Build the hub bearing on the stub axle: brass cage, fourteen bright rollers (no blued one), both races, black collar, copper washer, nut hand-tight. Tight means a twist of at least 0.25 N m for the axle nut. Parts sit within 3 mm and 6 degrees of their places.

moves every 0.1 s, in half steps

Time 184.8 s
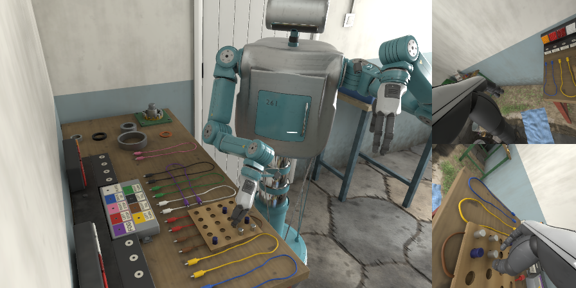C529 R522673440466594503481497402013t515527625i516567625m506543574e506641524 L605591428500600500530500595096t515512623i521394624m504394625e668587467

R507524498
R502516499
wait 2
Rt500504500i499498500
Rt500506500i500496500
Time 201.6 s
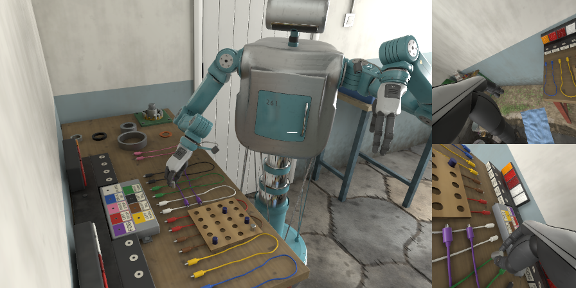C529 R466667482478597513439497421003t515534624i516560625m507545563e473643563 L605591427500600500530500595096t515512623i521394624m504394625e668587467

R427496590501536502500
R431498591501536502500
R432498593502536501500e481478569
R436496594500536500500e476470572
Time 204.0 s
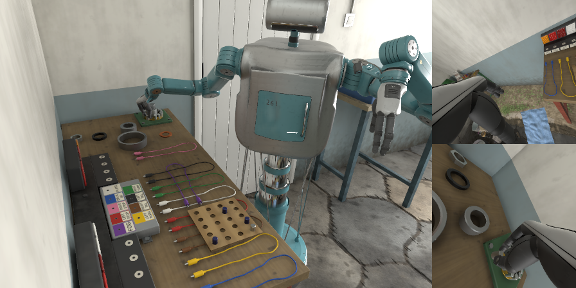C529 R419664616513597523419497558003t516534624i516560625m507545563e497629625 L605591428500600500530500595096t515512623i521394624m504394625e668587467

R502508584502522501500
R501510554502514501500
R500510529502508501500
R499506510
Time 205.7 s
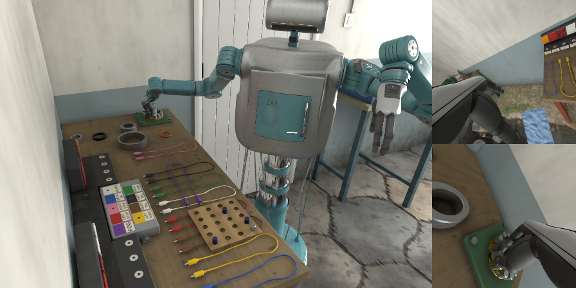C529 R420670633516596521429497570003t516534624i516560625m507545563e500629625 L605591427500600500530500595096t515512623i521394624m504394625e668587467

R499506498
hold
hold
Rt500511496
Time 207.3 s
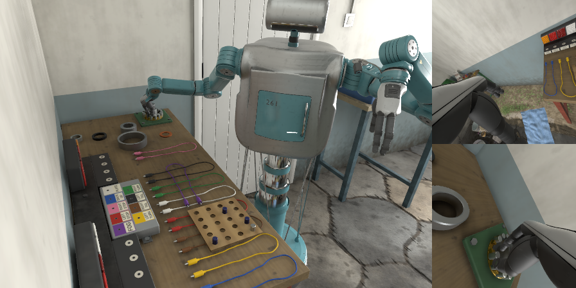C529 R420668631516596521428497569011t516528624i516565625m507544567e500629625 L605591428500600500530500595096t515512623i521394624m504394625e668587467

R499490423500480500500t499499500e491502495
R501492401500474500500m500500505e488504492
R504496391502470501500e485508487
R504498389502470501500m499500502e480510482
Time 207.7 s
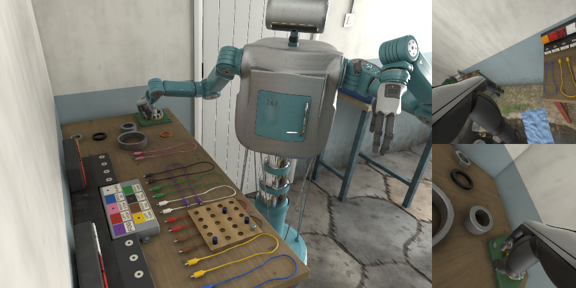C529 R420666612511596525417496555012t515528624i516566625m507543573e497630624 L605591428500600500530500595096t515512623i521394624m504394625e668587467

R507498388500470500500e476510481
R509498386500468500500e472510480
R513500387500468500500e471510477
R517500388500468500500e468508474
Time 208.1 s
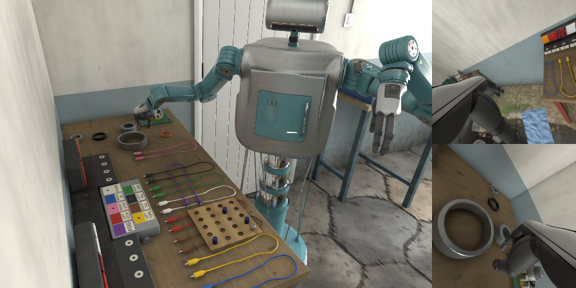C529 R421666588505596528406495534012t515528624i516566625m506543574e491632619 L605591428500600500530500595096t515512623i521394624m504394625e668587467

R519500389500468500500e466508472
R522502390500468500500e463508469
R526502391500468500500
R528500392500466500500
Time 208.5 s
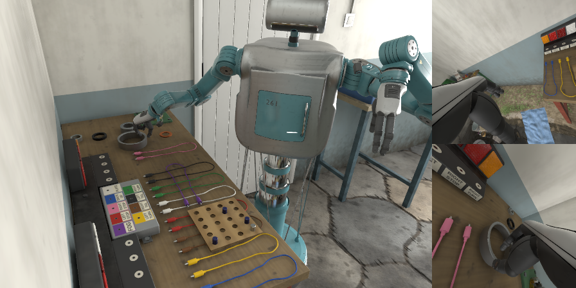C529 R425666564498596529401494511012t515528624i516566625m506543574e483634612 L605591428500600500530500595096t515512623i521394624m504394625e668587467

R532500393500466500500
R536500394500466500500
R540500395500466500500e464504450
R541502397500466500500
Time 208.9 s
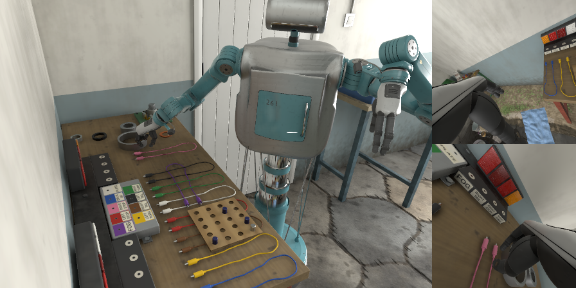C529 R433666541490595528401494486012t515528624i516566625m506543574e476636602 L605591427500600500530500595096t515512623i521394624m504394625e668587467

R545502398500464500500
R549502399501464498500
R555502401501464498500
R556502404500466500500
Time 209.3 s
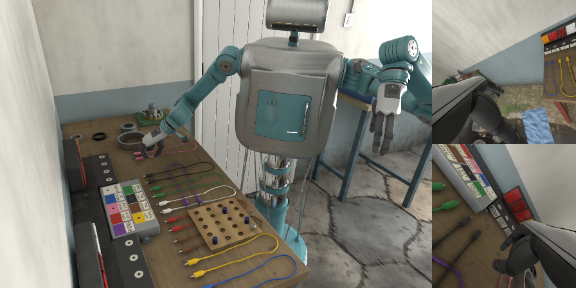C529 R443666520483595526408494460012t515528624i516566625m506543574e471638588 L605591427500600500530500595096t515512623i521394624m504394625e668587467

R560502405500466500500
R563500408500464500500
R567502411500464500500
R568502413500466500500
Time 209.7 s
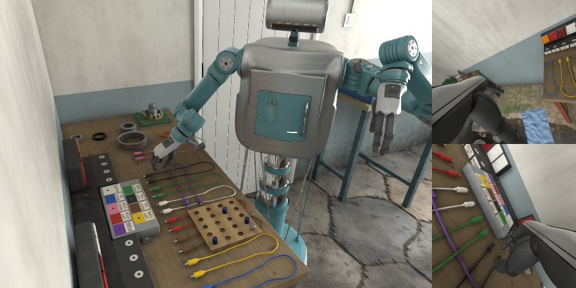C529 R455667500476595521422494438012t515528624i516566625m506543574e472642574 L605591427500600500530500595096t515512623i521394624m504394625e668587467

R572502414500466500500e513510431
R575500417500464500500
R578502420502466499500
R580502423501466498500
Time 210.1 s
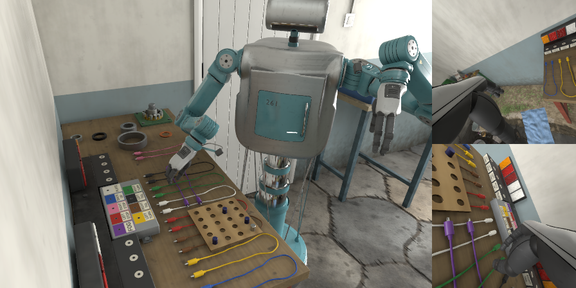C529 R471667481471594516439495421012t515528624i516566625m506543574e476644559 L605591428500600500530500595096t515512623i521394624m504394625e668587467

R581502425500466500500
R583502428500466500500
R586500429500466500500
R590500432500468500500
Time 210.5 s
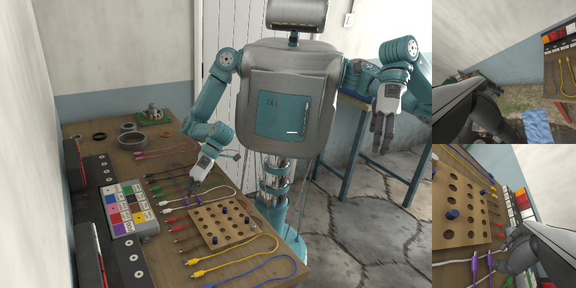C529 R486667467468594510458495409012t515528624i516566625m506543574e483645546 L605591428500600500530500595096t515512623i521394624m504394625e668587467

R591502436500468500500
R590502438500468500500e536490446
R592502439500468500500e536486446
R595502442501468498500
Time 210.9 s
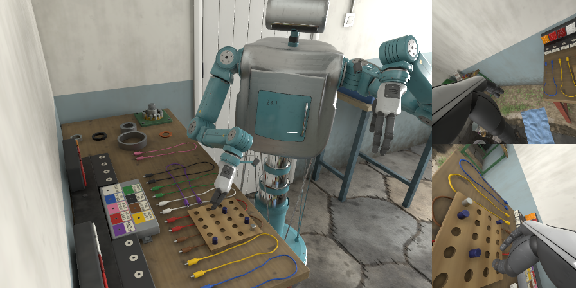C529 R505668453465594503481495402012t515528624i516566625m506543574e492643534 L605591428500600500530500596096t515512623i521394624m504394625e668587467

R596504446502468499500
R596504448500470500500
R585506455500474500500
R570506464500478500500
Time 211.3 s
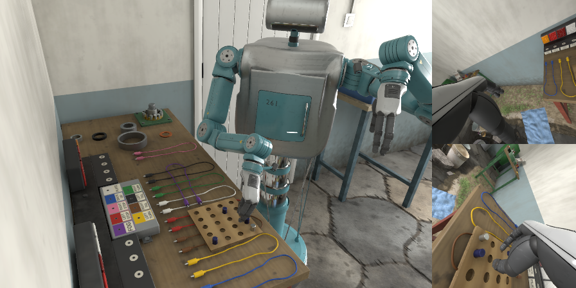C529 R528669440465594496505497400012t515528624i516566625m506543574e502640524 L605591427500600500530500595096t515512623i521394624m504394625e668587467

R546506477501486498500
R526506489501492498500
R509506496
hold
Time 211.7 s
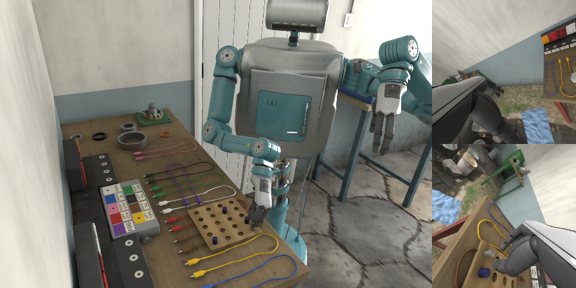C529 R534670436466594494512498401012t515528624i516566625m506543574e506639521 L605591428500600500530500595096t515512623i521394624m504394625e668587467

R500500500498500499500
hold
hold
R504510501
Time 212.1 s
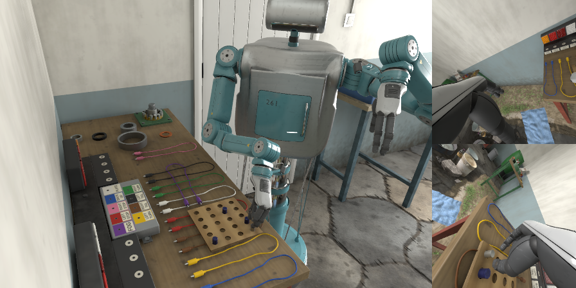C529 R535670436466594493512497401012t515528624i516566625m506543574e506639522 L605591428500600500530500595096t515512623i521394624m504394625e668587467

R508520500
R508524500
R506524502
R502516501
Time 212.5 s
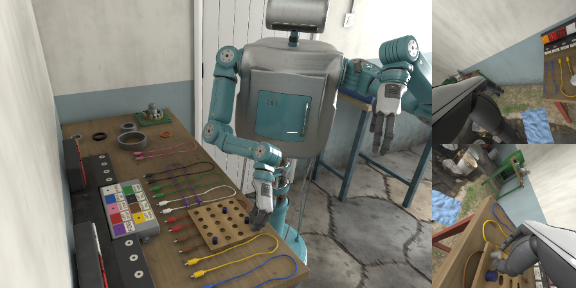C529 R536674436466594493512497401012t515528624i516566625m506543574e507640522 L605591427500600500530500595096t515512623i521394624m504394625e668587467

hold
hold
Rt500501500
Rt500504500i500497500
hold
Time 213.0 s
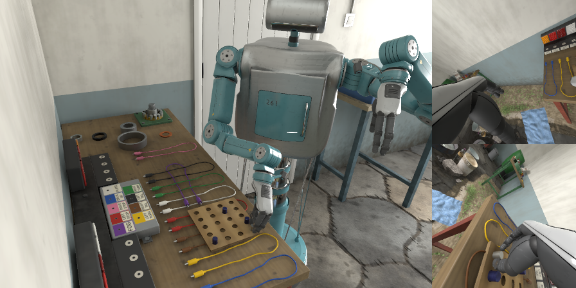C529 R536675436466594493512497401009t515530624i516565625m506543574e507640523 L605591428500600500530500595096t515512623i521394624m504394625e668587467

hold
Rt500503500i500497500
Rt499500500i500499500
Rt500504499i500495499m500500499
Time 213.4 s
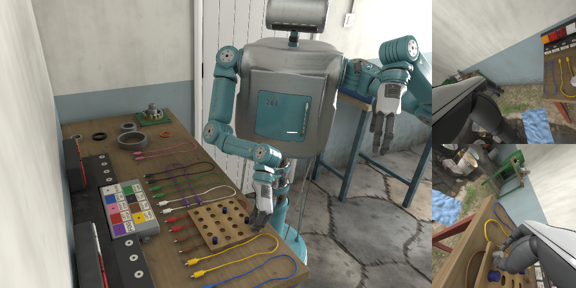C529 R536675436466594493512497401006t515532624i516562625m506543574e507640523 L605591428500600500530500595096t515512623i521394624m504394625e668587467

Rt501510497i501490497m500500497
R500498500t501512497i501489497
R500488500m500500497
R493474502i502490497m500500497
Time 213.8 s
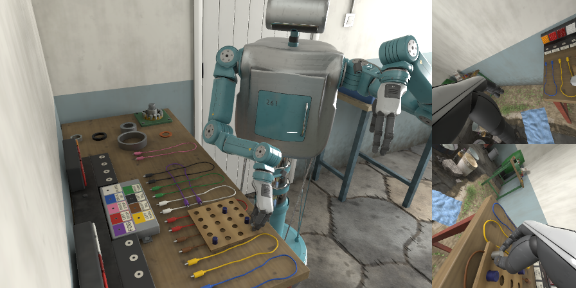C529 R536674436466594493512497401002t515534624i516560625m506543571e507640522 L605591427500600500530500595096t515512623i521394624m504394625e668587467

R469468508500504500500t501511497i502489496m500500497
R440470514500506500500m500500497e454498510
R412476523500508500500
R396482529500510500500m500500497
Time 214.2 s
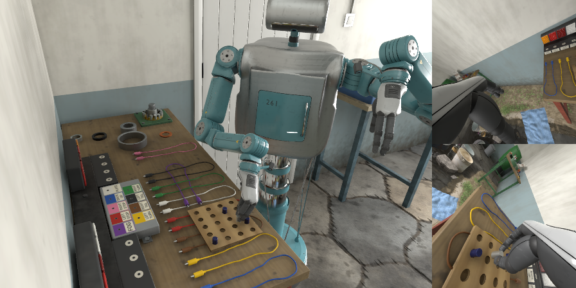C529 R522668440466594494508496400002t515534624i516560625m506543567e498640525 L605591427500600500530500595096t515512623i521394624m504394625e668587467

R391486534502512501500
R392488538502512501500m500500497
R391492540500512500500
R393494543500512500500
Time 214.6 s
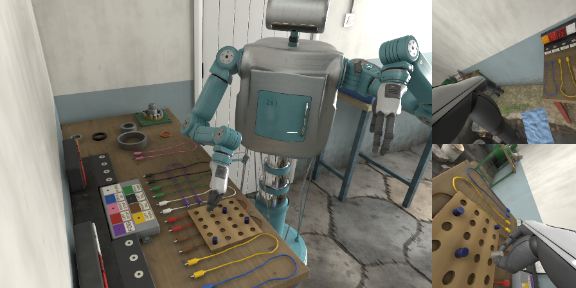C529 R501666448466594497500497400002t515534624i516560625m506543564e484640535 L605591427500600500530500595096t515512623i521394624m504394625e668587467

R394492545500512500500m500501499
R395492548502514501500e439484556
R397494550501514502500e440480558
R399494555499514502500
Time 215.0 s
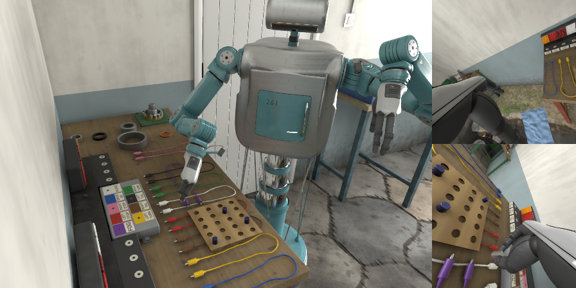C529 R476664460465594501490497401003t515534624i516560625m506544563e472638547 L605591427500600500530500595096t515512623i521394624m504394625e668587467

R402494560500514500500
R404494562500514500500
R405494565500514500500
R408494570502514501500
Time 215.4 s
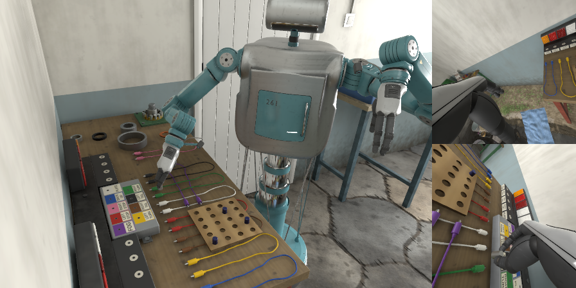C529 R456663473466594504479496402003t515534624i516560625m506544563e461632563 L605591427500600500530500595096t515512623i521394624m504394625e668587467

R411494573502514501500
R416494578500514500500
R419494583500516500500
R422494586500516500500
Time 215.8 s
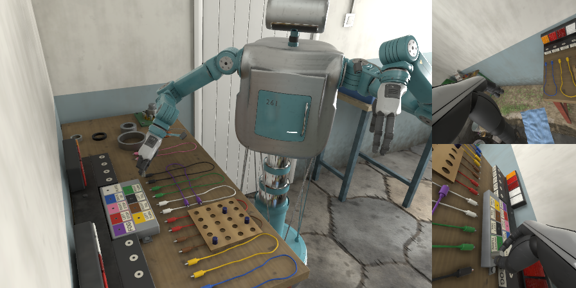C529 R438661491467594507469497405003t515534624i516560625m506544563e454622580 L605591428500600500530500595096t515512623i521394624m504394625e668587467

R428494588500514500500
R433494591502514501500
R440496595502516501500
R443496600502516501500
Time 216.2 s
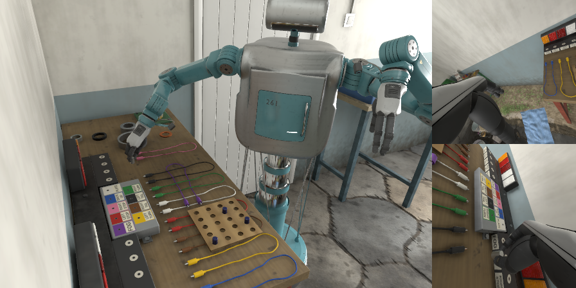C529 R425660510468594511459497409003t515534624i516560625m506544563e454612598 L605591427500600500530500595096t515512623i521394624m504394625e668587467

R446496603502516501500
R451494607501516502500
R457494610501516502500
R461494611502516501500
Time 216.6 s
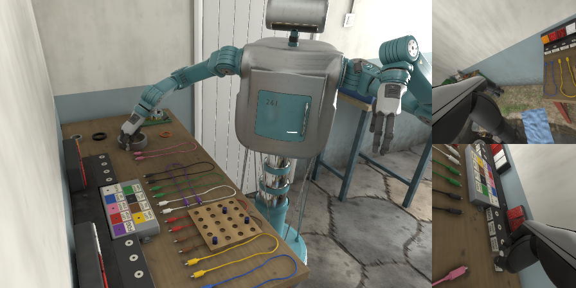C529 R415659534469594515449497414003t515534624i516560625m506544563e465614614 L605591428500600500530500595096t515512623i521394624m504394625e668587467

R467496611500516500500
R473496613500514500500e566510552
R478496614502514501500e571520543
R483498614502514501500e574530531
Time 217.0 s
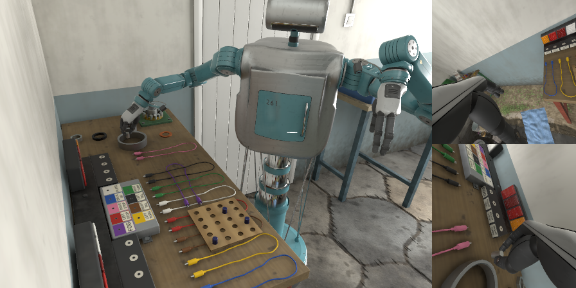C529 R410658555471594517442497419003t515534624i516560625m506544563e479616625 L605591428500600500530500595096t515512623i521394624m504394625e668587467

R487498613502514501500e575532523
R491498614500514500500e569524519
R497500615500514500500e566520516
R499500616502514501500e561516513
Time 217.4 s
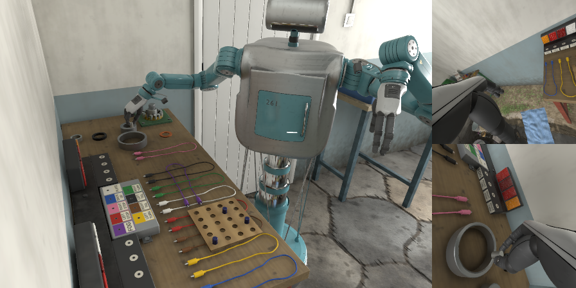C529 R408658579473594520434497425003t515534624i516560625m506544563e494622629 L605591428500600500530500595096t515512623i521394624m504394625e668587467

R503502615502512501500e554504513
R506502614500512500500e550508508
R509504615500512500500e546506507
R514506614500512500500e543496510
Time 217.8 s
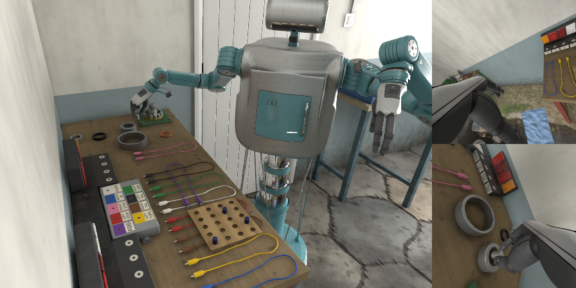C529 R410658607475594523427496432003t515534624i516560625m506544563e506623631 L605591427500600500530500595096t515512623i521394624m504394625e668587467

R516510614502512501500e538500504
R517516611502512501500e530512496
R515526594500510500500t500511497m500501500e522514494
R515532573500508500500
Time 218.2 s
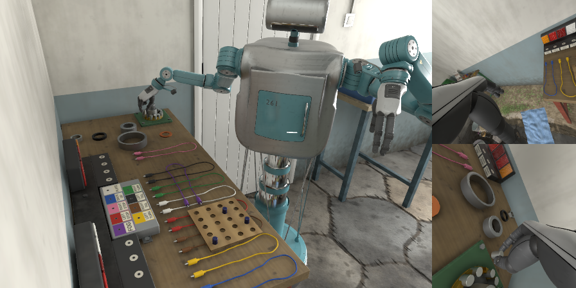C529 R414663629476594524422496438003t515534624i516560625m506545563e512625631 L605591427500600500530500595096t515512623i521394624m504394625e668587467

R508530544
R503524519
hold
hold
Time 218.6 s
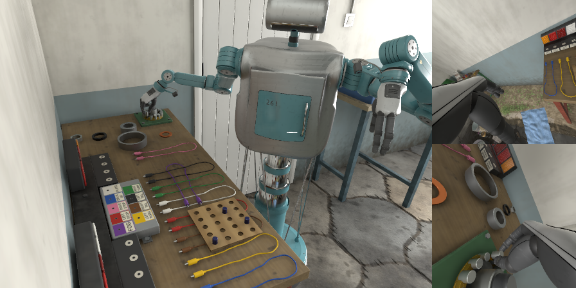C529 R415667633476594525421496439003t515534624i516560625m506545563e514625631 L605591428500600500530500595096t515512623i521394624m504394625e668587467

R501500498
hold
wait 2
R500508500
R501516502
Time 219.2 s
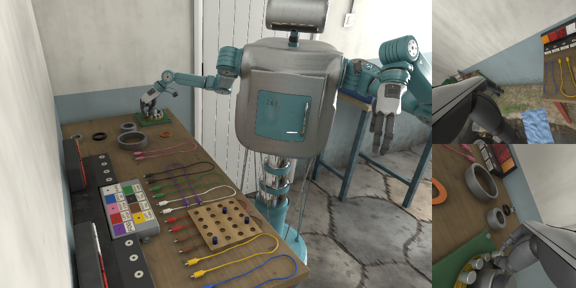C529 R415667633476594525421496439003t515534624i516560625m506545563e514626630 L605591428500600500530500595096t515512623i521394624m504394625e668587467

R501518502
R502512501
R501506502
R503506505501500498500
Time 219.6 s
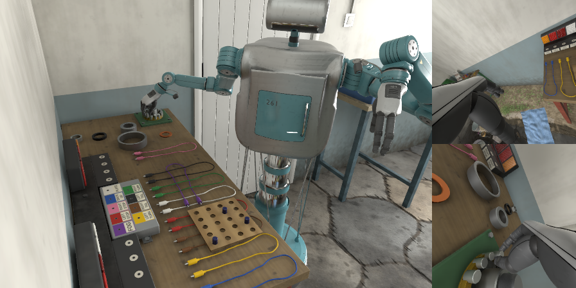C529 R415669633476594525421496439003t514534624i516560625m506545563e514627630 L605591427500600500530500595096t515512623i521394624m504394625e668587467

R501506504
R501508502
R499506498
R499504498
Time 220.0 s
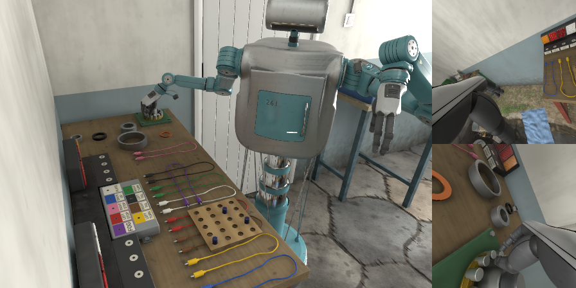C529 R415671634477594525421497439003t514534624i516560624m506545563e514627630 L605591428500600500530500595096t515512623i521394624m504394625e668587467

R499502498
Rt501512496i501490497
hold
hold
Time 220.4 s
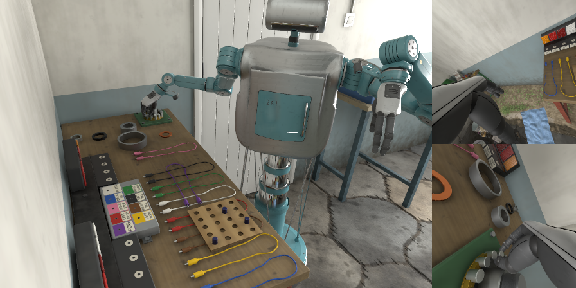C529 R415671633477594525421497439003t514534624i516560625m506545563e514627630 L605591428500600500530500595096t515512623i521394624m504394625e668587467

Rt501506498i501495498
Rt500499500i500499500
Rt500499500i500501500
Rt500498500i500501500
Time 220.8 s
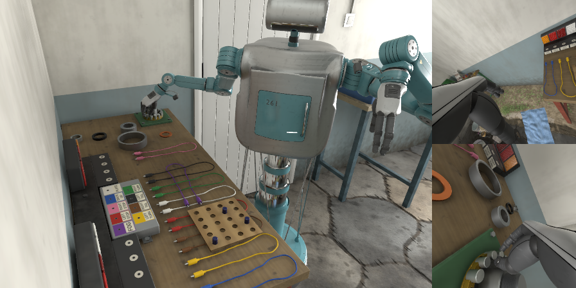C529 R415671633477594525421497439005t514533624i516561625m506545563e514627630 L605591428500600500530500595096t515512623i521394624m504394625e668587467

Ri500501500
Ri500501500
R500494500
R500484500i500500499
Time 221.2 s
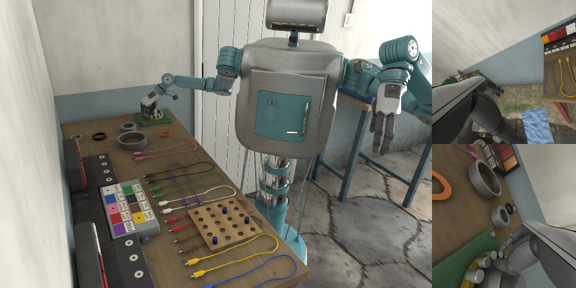C529 R415671633477594525421497439007t514532624i516562625m506545563e514627630 L605591428500600500530500595096t515512623i521394624m504394625e668587467

R500470500i500499500
R500456500497500497500t501498500i499500500m500499503
R499452502492500492500i500501501
R497456503485500486500i500502500m500499507e471476513
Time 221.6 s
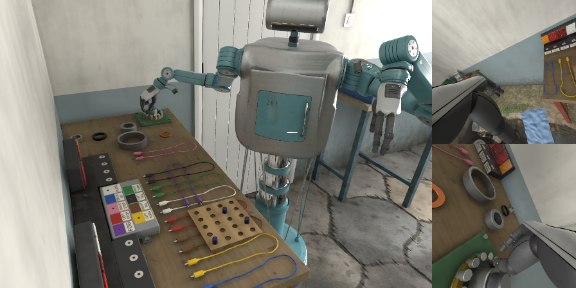C529 R415662633479595523421498439008t515530624i515563625m506544565e513623633 L605591427500600500530500595096t515512623i521394624m504394625e668587467

R496462505480500482500m500500505e460488503
R496466505477500479500e454486502
R497472503477500479500m500500502
R498480501480500482500m500500502
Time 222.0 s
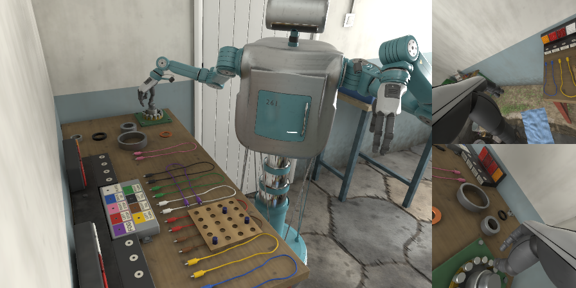C529 R415655634493600507421499439009t515530624i516564625m506544570e504619634 L605591427500600500530500595096t515512623i521394624m504394625e668587467

R498488501487500488500m500500502
R498492501492500492500m500500502
Rm500500502
Rm500500502
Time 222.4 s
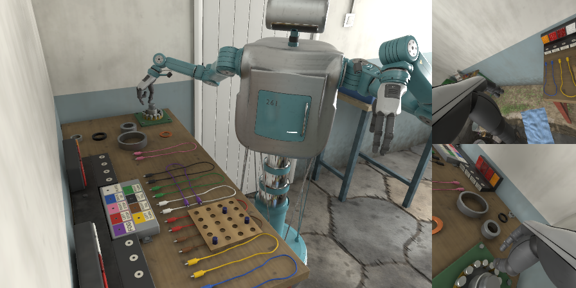C529 R415653634500600500421500439009t515530624i516564625m506544572e500616634 L605591427500600500530500595096t515512623i521394624m504394625e668587467

Rm500500502
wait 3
Rt500498501i499502501m500500501
Rt500490502i500512503m499501512
Rt500475502i499526502m498510532
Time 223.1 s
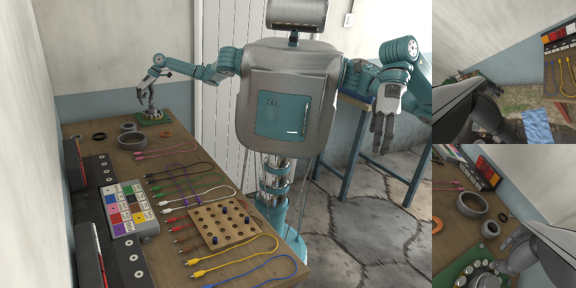C529 R415653634500600500421500439018t515524625i515572627m506543581e500616634 L605591428500600500530500595096t515512623i521394624m504394625e668587467

Rt500466500i502531500m497540547
Rt500468497i505528497m498559538
Ri506517496m500545519
Rm501526502
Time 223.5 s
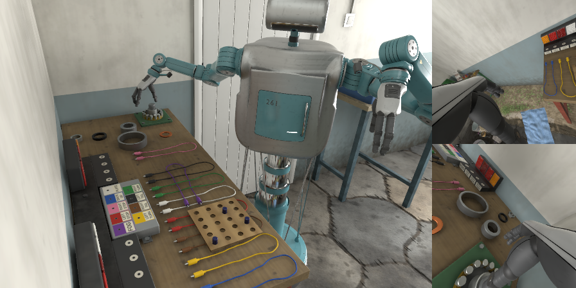C529 R415653634500600500421500439095t515490624i520602625m504597626e500616634 L605591428500600500530500595096t515512623i521394624m504394625e668587467

Rm501512499
hold
hold
hold
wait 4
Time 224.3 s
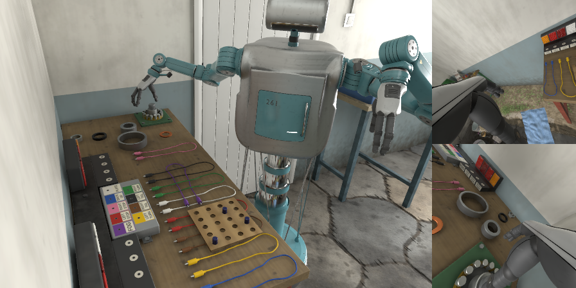C529 R415653634500600500421500439096t515488623i521602626m504606625e500616634 L605591428500600500530500595096t515512623i521394624m504394625e668587467

R499496489
R499490475e496516491
R496490449e493530481
R491494427
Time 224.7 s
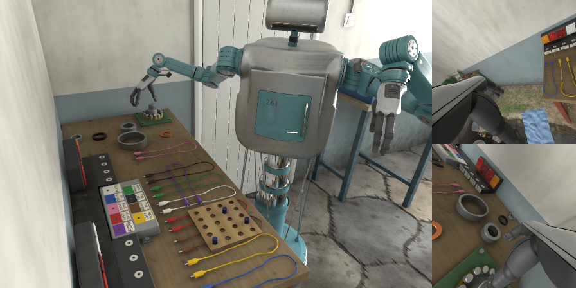C529 R414652628500600500421500439096t515488623i521602626m504606625e499619632 L605591428500600500530500595096t515512623i521394624m504394625e668587467

R488498409
R488502401
R487504397
R488504395
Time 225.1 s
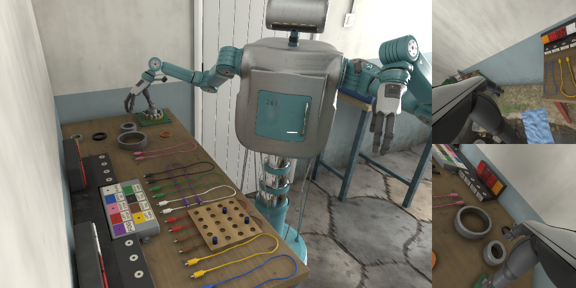C529 R412652608500600501421500439096t515488623i521602626m504606625e497624629 L605591428500600500530500595096t515512623i521394624m504394625e668587467

R488504395
R489504397
R489504406
R491504414
